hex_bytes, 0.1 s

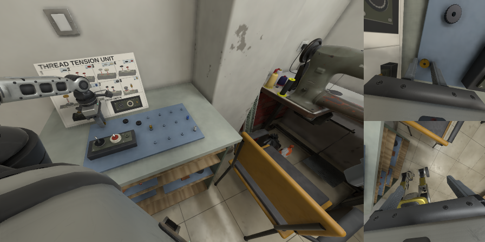R 287 165 33, 0 100 0, 87 0 -50, 110. L -397 432 424, 0 100 0, 37 0 -93, 34. Base. Head 30 45. Camera 460, 0 71 71, 100 0 0

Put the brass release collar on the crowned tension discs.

800800800800800800000800800800800800800E73800800800800800
